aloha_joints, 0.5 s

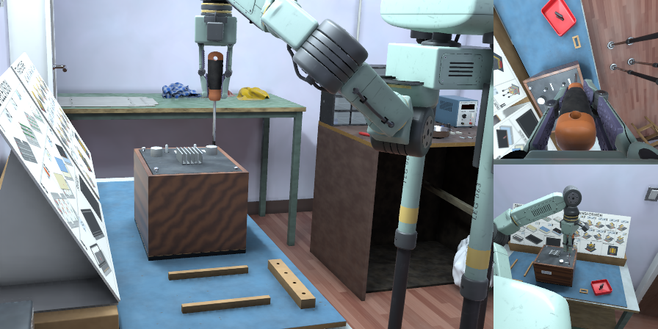R joints -43 113 59 101 58 113 33, 613 -103 300, 0 -1 -100, -97 25 0, 28. Torso joints 611. Base. Camera 868 1120 441, -25 -94 -24, -97 25 4
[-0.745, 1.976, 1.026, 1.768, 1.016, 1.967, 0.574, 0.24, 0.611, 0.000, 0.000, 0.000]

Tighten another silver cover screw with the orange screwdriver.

[-0.734, 1.965, 1.019, 1.770, 1.031, 1.984, 0.699, 0.00, 0.611, 0.000, 0.000, 0.000]
